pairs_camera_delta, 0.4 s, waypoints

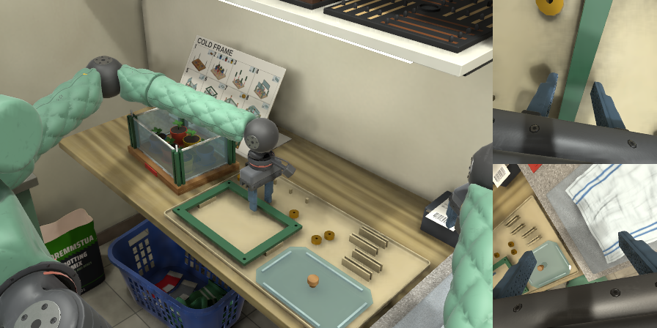R 381 140 899, 15 61 77, 39 68 -62, 110. L 39 103 1464, 1 84 54, -73 37 -57, 45. Base. Camera 920, 0 -84 -55

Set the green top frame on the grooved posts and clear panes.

R: position x=+0 y=+0 z=+0 | L: position x=+0 y=+4 z=+2 rotation rx=+0.1 ry=+0.0 rz=+0.0 | base forward=+0 left=+0 turn_left=+0.0
